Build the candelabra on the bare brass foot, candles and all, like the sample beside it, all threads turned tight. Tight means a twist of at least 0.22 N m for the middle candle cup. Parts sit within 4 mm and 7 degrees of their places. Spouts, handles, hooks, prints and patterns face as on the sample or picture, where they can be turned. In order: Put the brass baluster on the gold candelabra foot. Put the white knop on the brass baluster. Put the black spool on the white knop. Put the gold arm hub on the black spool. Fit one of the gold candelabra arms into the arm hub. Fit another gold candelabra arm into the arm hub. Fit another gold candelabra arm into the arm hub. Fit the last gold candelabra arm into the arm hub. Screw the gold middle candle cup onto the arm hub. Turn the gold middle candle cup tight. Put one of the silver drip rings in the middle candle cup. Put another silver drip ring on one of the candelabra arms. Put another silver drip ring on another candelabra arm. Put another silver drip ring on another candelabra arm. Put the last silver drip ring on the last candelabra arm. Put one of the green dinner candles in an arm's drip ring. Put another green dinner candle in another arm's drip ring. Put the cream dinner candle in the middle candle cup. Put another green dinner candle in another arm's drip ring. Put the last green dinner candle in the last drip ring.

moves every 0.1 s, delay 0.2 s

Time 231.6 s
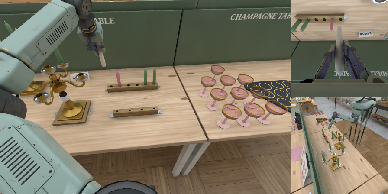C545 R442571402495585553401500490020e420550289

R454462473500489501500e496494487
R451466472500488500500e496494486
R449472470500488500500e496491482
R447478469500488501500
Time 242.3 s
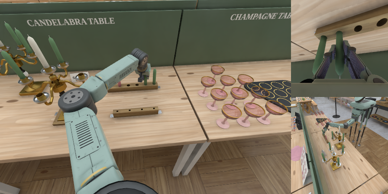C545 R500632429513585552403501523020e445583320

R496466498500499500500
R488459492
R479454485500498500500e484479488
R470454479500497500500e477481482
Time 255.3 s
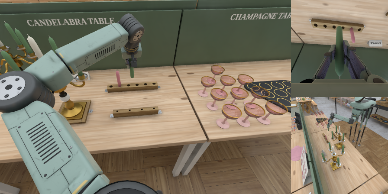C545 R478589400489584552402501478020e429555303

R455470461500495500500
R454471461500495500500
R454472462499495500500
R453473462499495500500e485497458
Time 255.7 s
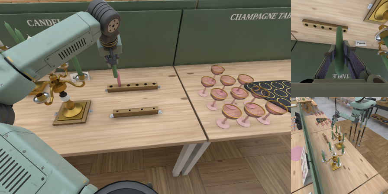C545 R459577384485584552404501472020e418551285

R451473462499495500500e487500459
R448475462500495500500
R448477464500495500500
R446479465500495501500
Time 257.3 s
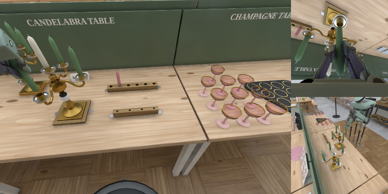C545 R396561342475584547412500453020e406557236

R500503500
R499506499
R499506499
R499506500
R500506500
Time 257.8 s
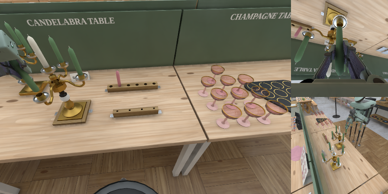C545 R396563342475584547412500453020e405558235

R500506500501500500500
R499505500
R499505500
R500506500
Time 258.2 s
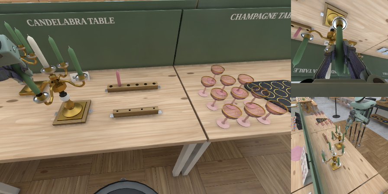C545 R396565341475584548412500453020e405559234

R500506500e498507500
R500506500
R500506500
R500506499
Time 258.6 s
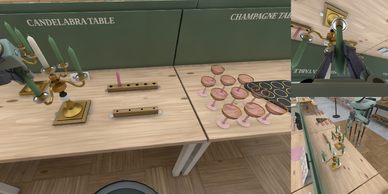C545 R396568341475584548412501453020e405561234

R500506499
R500507500
R500509501
R500509500
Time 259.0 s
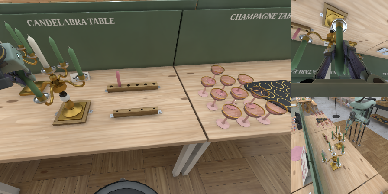C545 R396570341474584549412500453020e404563233

R500510500
R500511500
R499511500
R499511500
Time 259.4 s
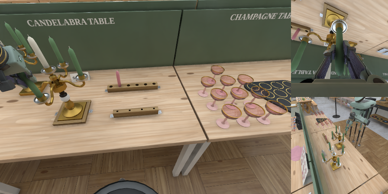C545 R396572341474583549412500453020e404565233

R499510500
R500510500
R500508501
R500505501498500499500
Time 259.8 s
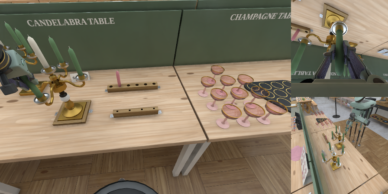C545 R396574341474583549412501453020e404566232

R499503502497500499500
R499501503496500499500
R499500503
R499499503497500500500
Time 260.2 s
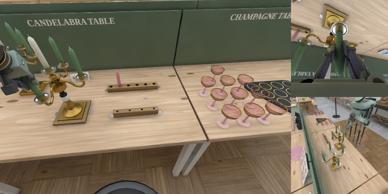C545 R396574342475584548412501452020e404566233

R500498502
R500499501499500500500
hold
hold
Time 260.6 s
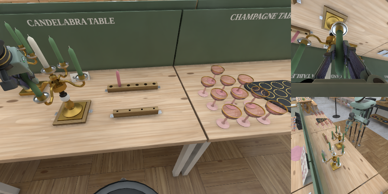C545 R395574342475586545412499453020e404563235

R500500500500500500520
hold
hold
hold
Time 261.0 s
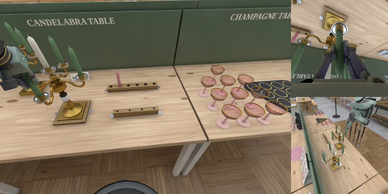C545 R395574342475586545412499453023e404563235

hold
hold
R502499497
R505496491
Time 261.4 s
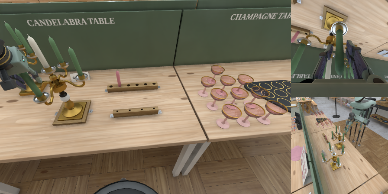C545 R395574343475586545412499453040e404563235

R507493485
R509492482
R512492478
R515493474
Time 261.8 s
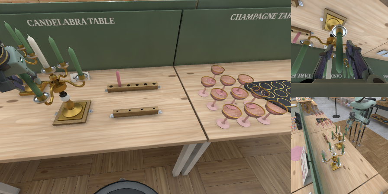C545 R398572338475586545412499453040e405563233

R516494469
R518497466
R517499469
R513499477
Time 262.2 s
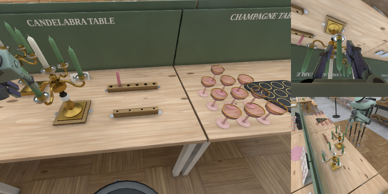C545 R404569327475586545412499453040e406563224

R507499487
hold
hold
hold
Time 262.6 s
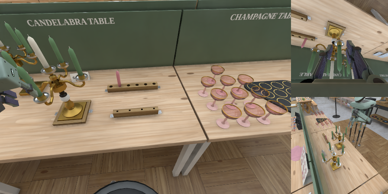C545 R408569318475586545412499453040e408564216

hold
hold
hold
hold
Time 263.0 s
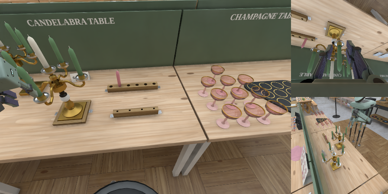C545 R408569318475586545412499453040e408564216

hold
hold
hold
hold
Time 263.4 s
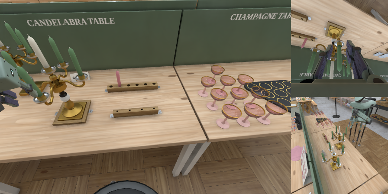C545 R408569318475586545412499453040e408564216

done
